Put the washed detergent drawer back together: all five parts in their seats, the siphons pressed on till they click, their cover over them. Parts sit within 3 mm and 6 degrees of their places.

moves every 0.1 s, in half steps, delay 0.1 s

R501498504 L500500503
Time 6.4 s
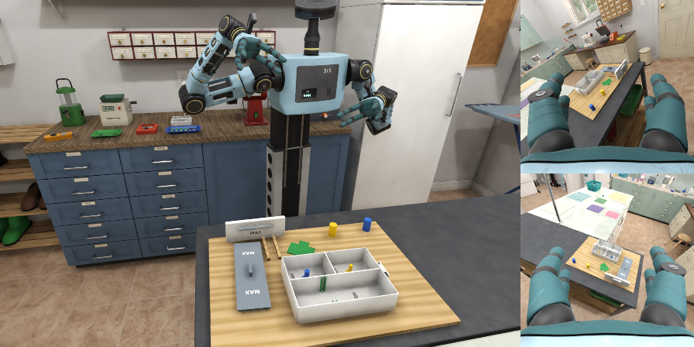C527 R500529477543538418415486449112t519434631i519566631m481566631r481434631e434568540 L583575502433515427436537567111t519566631i519434631m481434631r481566631e641611600

B504500498
B513500491
L503500500 B526499483
R505502491 B538498475
B547498470
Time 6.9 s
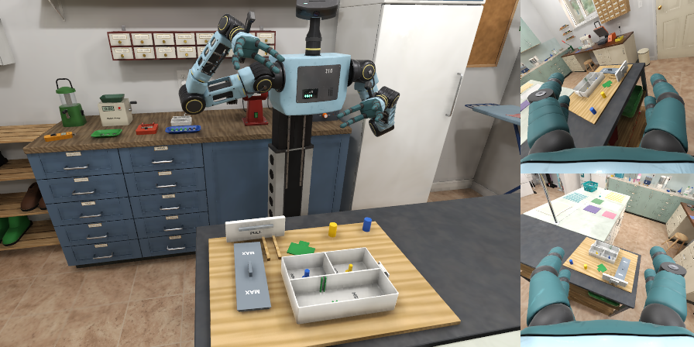C527 R498528474540538416413486453112t519434631i519566631m481566631r481434631e435568538 L582574495430514430438538569111t519566631i519434631m481434631r481566631e643611592

L504502489 B552498466
B553497465
B551497466
B546498470
B538498475
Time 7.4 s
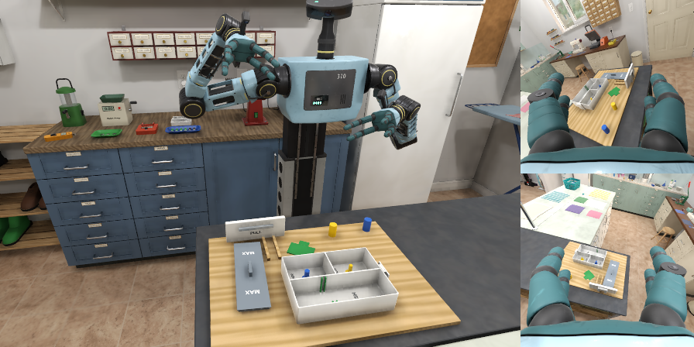C527 R491529451529539412408486464112t519434631i519566631m481566631r481434631e437568526 L578575462422515439447537577111t519566631i519434631m481434631r481566631e651611554

B527499482
B515500490
hold
hold
hold
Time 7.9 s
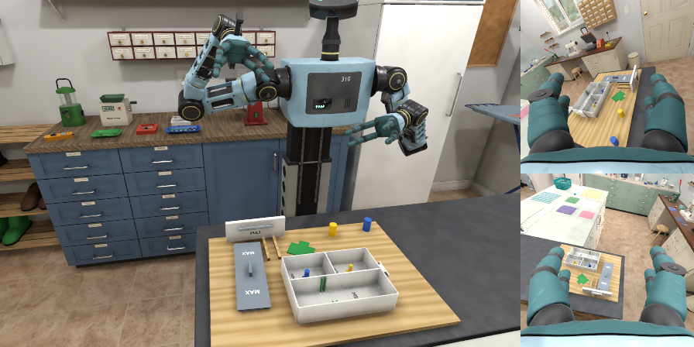C527 R488529445525538411406486468112t519434631i519566631m481566631r481434631e437568520 L575575452419515443451537579111t519566631i519434631m481434631r481566631e653611536

hold
hold
hold
hold
hold
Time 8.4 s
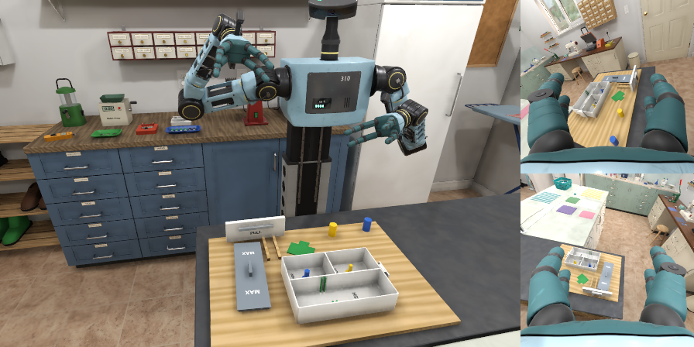C527 R488529445525538411406486468112t519434631i519566631m481566631r481434631e437568521 L575575452419515443451537579111t519566631i519434631m481434631r481566631e653611536

hold
hold
hold
R505502496501498502500t500506500i500494500m500494500r500506500
R508504488503496500500t500512500i500488500m500488500r500512500
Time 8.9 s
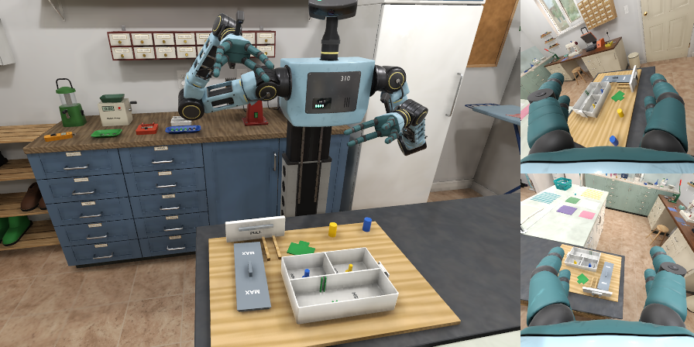C527 R488529445525538411406486468112t519434631i519566631m481566631r481434631e437568521 L575575452419515443451537579111t519566631i519434631m481434631r481566631e653611536

R515512470506492501500t500512500
R525524452508488501500t500511500i500489500m500489500r500511500
R538540429514484502500t500511500i500489500m500489500r500511500
R551558413517480502500t500511500i500489500m500489500r500511500
R564578403518480504500t500511500i500489500m500489500r500511500
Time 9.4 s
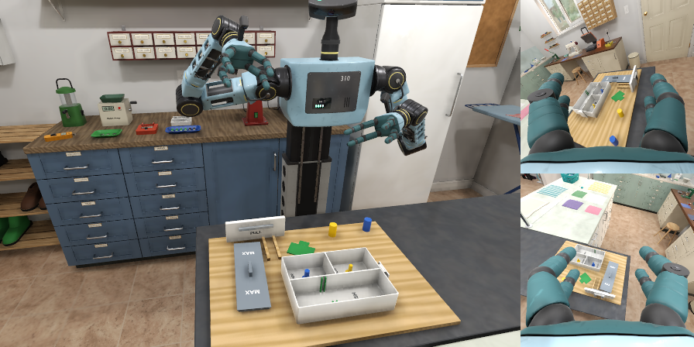C527 R493534435531544416409488460081t519452631i519549632m481549632r481451632e437564518 L575575452419515443451537579111t519566631i519434631m481434631r481566631e653611536

R577596403517478505500t500511500i500490500m500490500r500510500
R590614413517478505500t500511500i500489500m500489500r500511500
R602630429517478505500t500512500i500489500m500489500r500511500
R612644454518478506500t500510500i500489500m500489500r500511500
R618654478518476506500t500506500i500494500m500494500r500506500
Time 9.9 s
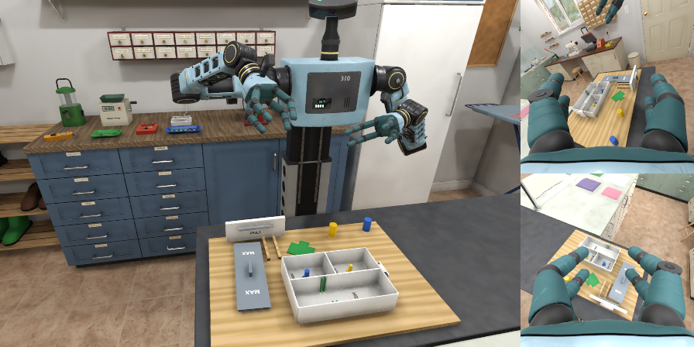C527 R511556416542556429417492445048t519469632i519534632m481534632r481466632e437552508 L575575452419515443451537579111t519566631i519434631m481434631r481566631e652611536

R618654501516476508500t500503499i500494499m500494499r500506499
R616652520516476508500t500504499i500494499m500494499r500506499e544434417
R609644538516476508500t500512497i500483496m500483496r500517496e554434414
R600636548516476508500t500504499i500494499m500494499r500506499e566436412
R592626555517476509500t500497501i500501501m500501501r500499501e579442409
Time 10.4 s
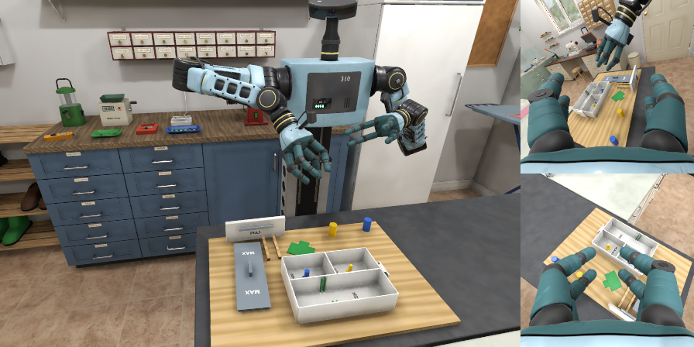C527 R535589417549567444428495431025t519480630i519521630m481521630r481479630e444539491 L575575452419515443451537579111t519566631i519434631m481434631r481566631e652611536

R585618552517478509500e589454409
R575608543516480508500i500505501m500505501r500495501e594468415
R562600530513482507500e588488425
R545586518509486505500e568510441
R529572508
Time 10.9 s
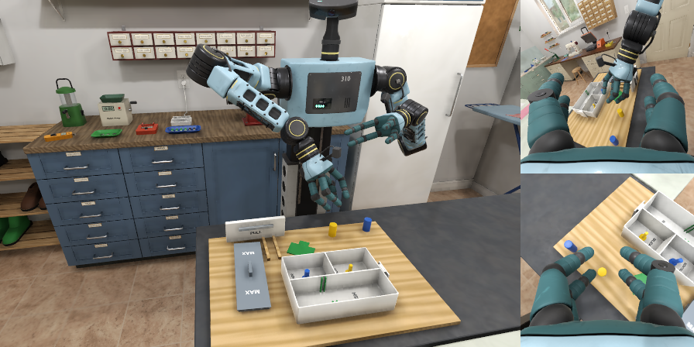C527 R551613425552575459439499421034t519475631i519525631m481525631r481475631e461530472 L575575452419515443451537579111t519566631i519434631m481434631r481566631e652611536

R515550503503496500500
R505532503
hold
R500506503
hold
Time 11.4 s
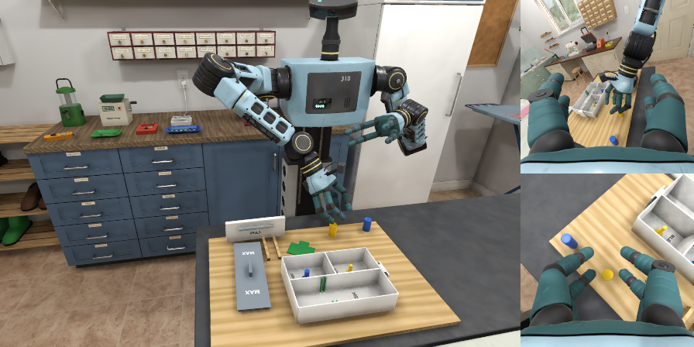C527 R554622426552576462441500419035t519475631i519525631m481525631r481475631e467535467 L575575452419515443451537579111t519566631i519434631m481434631r481566631e653611536

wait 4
R501498504
hold
hold
hold
R498514504e512500493
R495528504e517498489
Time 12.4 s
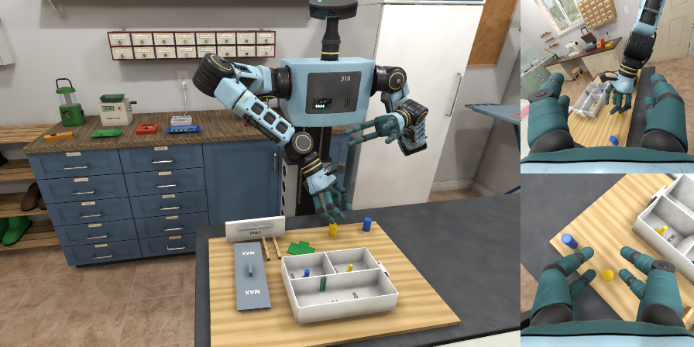C527 R554622426552576462441500419035t519475631i519525631m481525631r481475631e467535466 L575575452419515443451537579111t519566631i519434631m481434631r481566631e653611536

R495538504e526496484
R497538502e532494482
R498530504e532492485
R500522503e526494487
Re515496493
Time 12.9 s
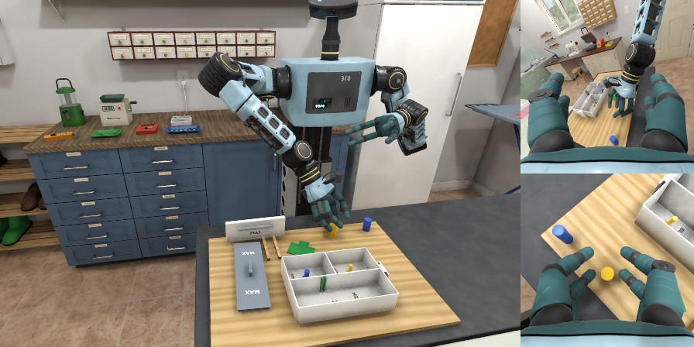C527 R553629426552576462441500419035t519475631i519525631m481525631r481475631e471535464 L575575452419515443451537579111t519566631i519434631m481434631r481566631e653611537

hold
hold
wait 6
Rt500506500i500490500m500490500r500510500
hold
Rt500506500i500495500m500495500r500505500
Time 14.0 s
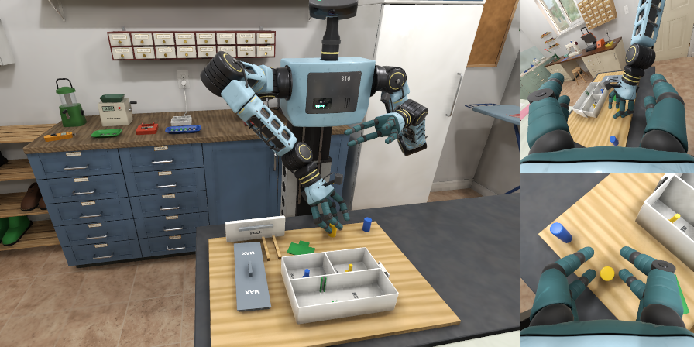C527 R553630426552576462441500419032t519476631i519524631m481524631r481476631e473534463 L575575452419515443451537579111t519566631i519434631m481434631r481566631e653611536

Rt500506500i500495500m500495500r500504500
Rt500502499i500497499m500497499r500503499
Rt500504498i500492497m500491497r500509497
Rt500506497i500489495m500487495r500513495
Ri500490496r500513495
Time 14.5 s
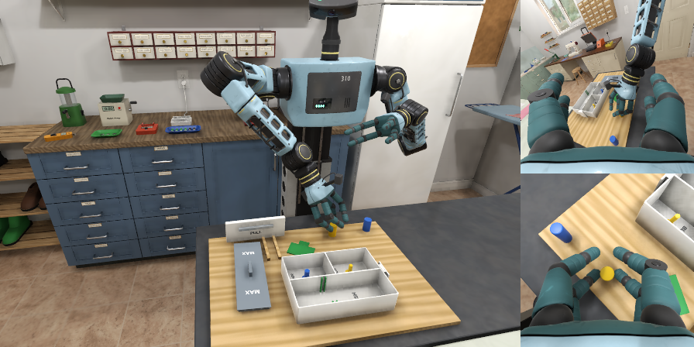C527 R553630426552576462441500419015t519483630i519515630m481517631r481483631e473534463 L575575452419515443451537579111t519566631i519434631m481434631r481566631e653611536

hold
Ri500497499
Ri500499500
hold
R500496503
R500492503e498496501
R500486503e500492503
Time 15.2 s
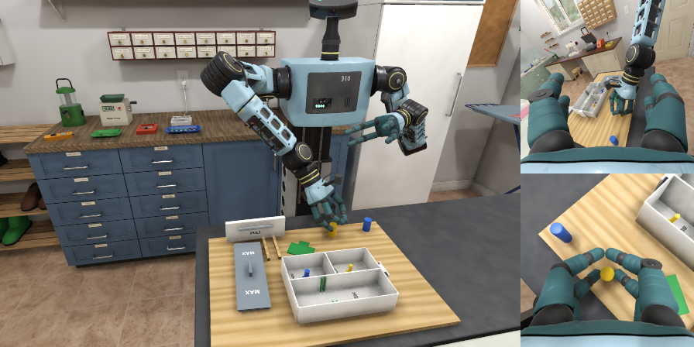C527 R553630426552576462441500419000t519489628i519505627m481516631r481483631e473534463 L575575452419515443451537579111t519566631i519434631m481434631r481566631e653611536

R500478503498500501500e497488505
R500470503e495480509
R500458500e494474512
R500442500e492460519
R500422500e494442528
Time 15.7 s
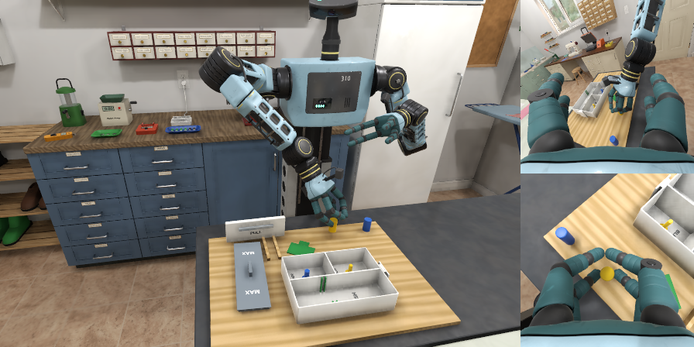C527 R553625426552577462441499419000t519489628i519505627m481516631r481483631e472531465 L575575452419515443451537579111t519566631i519434631m481434631r481566631e653611537

R500406503e499426537
R501398504e506414543
R501404502e512418544
R501420502e514434540
R500446500e510456528
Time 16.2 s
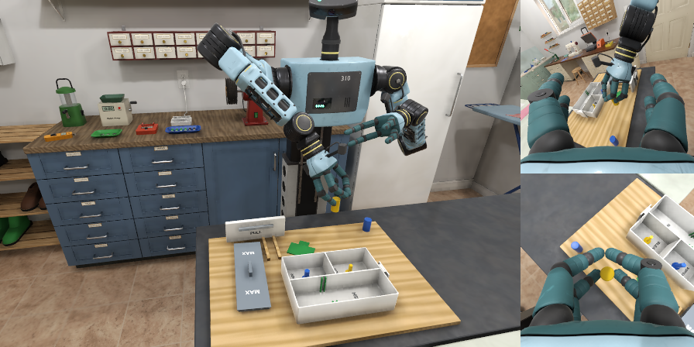C527 R553607426552576462441499419000t519489628i519505627m481516631r481483631e471516472 L575574452419515443451537579111t519566631i519434631m481434631r481566631e653611537

R501470502e507476515
Re504490505
hold
hold
hold
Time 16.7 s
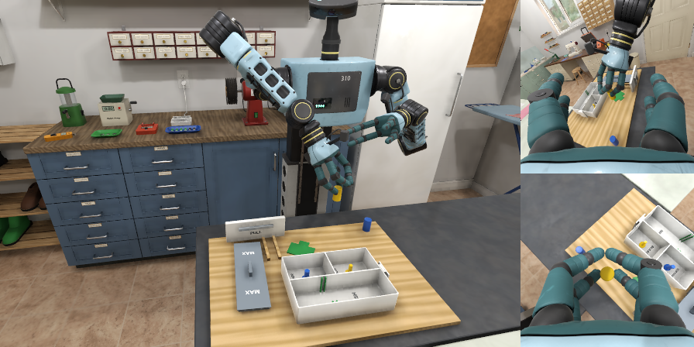C527 R554600426552576462441500419000t519489628i519505627m481516631r481483631e472510476 L575575452419515443451537579111t519566631i519434631m481434631r481566631e653611537

R498498501502502499500
R493496498506510495500
R483490491514524486500
R469482484524544473500e471504518
R456472474538566457500e458506528
R443462466551586442500e447510537
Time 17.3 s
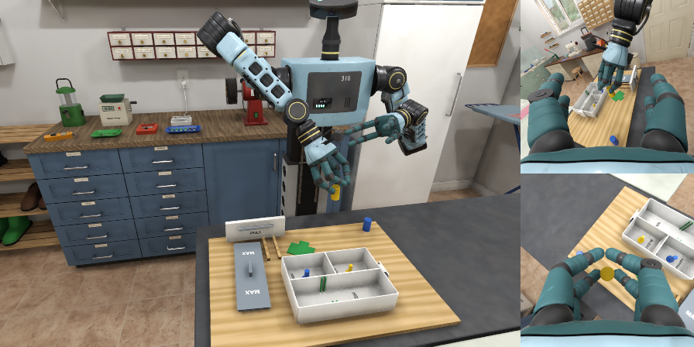C527 R550598424553575460429514431000t519489628i519505627m481516631r481483631e470510478 L575575452419515443451537579111t519566631i519434631m481434631r481566631e653611537

R433452461563604425500e436516545
R424444456575618405500e428526554
R417438451587630385500e423538561
R411434448598636363500e421554565
R405436445608640343500
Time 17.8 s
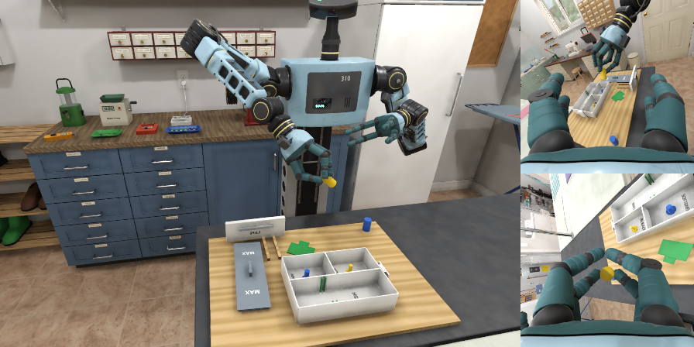C527 R535586414562560449441578520000t519489628i519505627m481516631r481483631e456515488 L575575452419515443451537579111t519566631i519434631m481434631r481566631e653611536

R402442445616640321500
R401458446625634301500e435600557
R407480451632626283500e446618545
R422506457636614269500e459632535
R449538464641602260500
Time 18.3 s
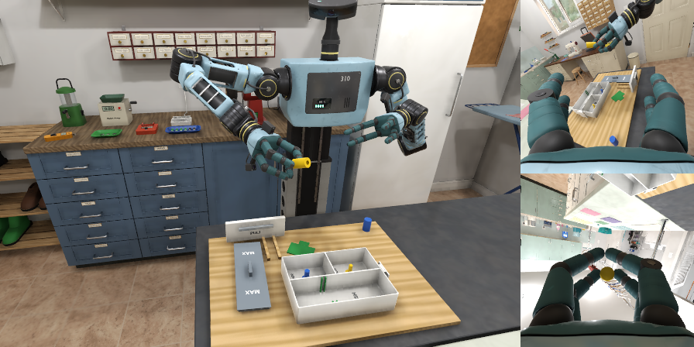C527 R514576402559527424579499561000t519489628i519505627m481516631r481483631e440534502 L575574452419515443451537579111t519566631i519434631m481434631r481566631e653611536

R486568473645590258500e494646499
R507576464630584269500e517648476
R497562428600590301500e540648453
R493552404578596341500e565640428
R510550400569592371500e587622408
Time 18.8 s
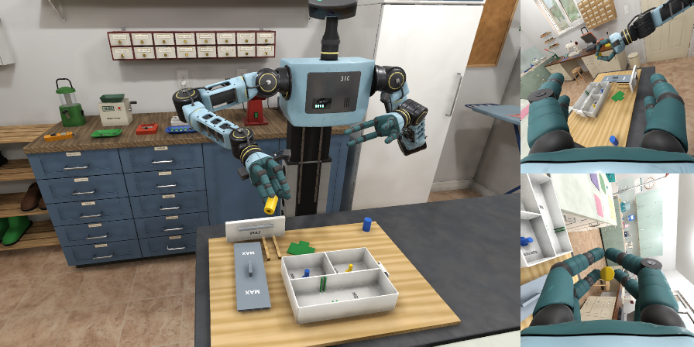C527 R509588390536521409473409468000t519489628i519505627m481516631r481483631e440564501 L575575452419515443451537579111t519566631i519434631m481434631r481566631e653611536

R552552423568580392500e606596395
R593546449567568411500e618568391
R622532477565554428500e623538392
R638516500560544444500e624514399
R642500518554534459500e618496411
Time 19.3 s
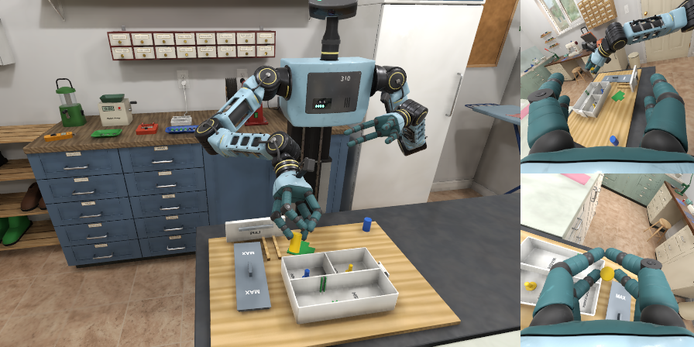C527 R526600376512554417406478473000t519489628i519505627m481516631r481483631e466585476 L575575452419515443451537579111t519566631i519434631m481434631r481566631e652611536

R632488531547526473500e608482424
R617482538539518482500e595476440
R594480538531514488500e578474453
R570482534523510494500e561476467
R546484525515506496500e541482478
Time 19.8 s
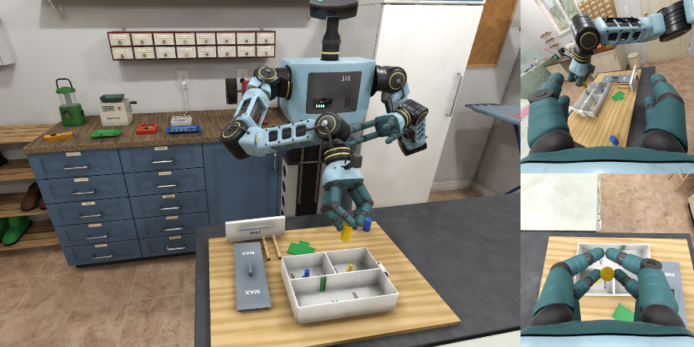C527 R549598383510573433401498483000t519489628i519505627m481516631r481483631e483581464 L575575452419515443451537579111t519566631i519434631m481434631r481566631e652611537

R525490516509502498500
hold
hold
hold
R498500501
R498510501
